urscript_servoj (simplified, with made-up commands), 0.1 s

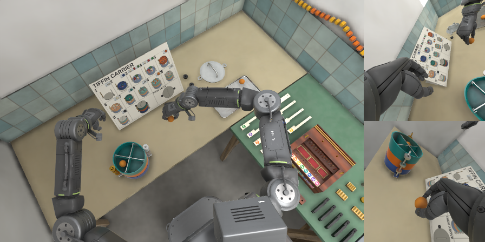R joints 89 41 -108 85 108 -37 -28, 581 -130 961, 0 0 -100, 48 88 0, 15, tips 13 20 104, 13 58 105, 6 38 53, -9 35 47, -18 35 43. L joints 85 33 -67 70 86 -71 -11, 653 139 1132, 0 0 -100, -70 71 0, 24, tips 13 -21 104, 17 -57 105, 4 -58 105, -10 -58 102, -23 -60 92. Torso joints 781. Base. Camera 185 76 2026, 31 -21 -93, -57 -82 0
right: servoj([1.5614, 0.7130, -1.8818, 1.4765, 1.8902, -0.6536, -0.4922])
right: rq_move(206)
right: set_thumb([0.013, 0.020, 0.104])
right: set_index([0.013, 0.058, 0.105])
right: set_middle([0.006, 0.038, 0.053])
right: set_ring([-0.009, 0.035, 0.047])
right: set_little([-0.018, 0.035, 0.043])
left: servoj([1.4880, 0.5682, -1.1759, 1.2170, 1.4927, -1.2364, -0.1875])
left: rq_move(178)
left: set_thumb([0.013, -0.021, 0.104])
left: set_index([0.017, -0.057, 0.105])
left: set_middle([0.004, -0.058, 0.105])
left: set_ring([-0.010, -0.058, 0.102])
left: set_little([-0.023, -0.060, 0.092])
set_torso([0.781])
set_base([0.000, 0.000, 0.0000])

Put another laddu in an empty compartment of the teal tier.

right: servoj([1.5577, 0.5569, -1.8417, 1.4145, 1.9271, -0.7019, -0.5425])
right: rq_move(254)
right: set_thumb([0.014, 0.029, 0.102])
right: set_index([0.014, 0.049, 0.103])
left: servoj([1.4866, 0.5690, -1.1759, 1.2183, 1.4925, -1.2351, -0.1873])
left: set_little([-0.023, -0.059, 0.092])
set_base([0.000, 0.000, -0.0004])
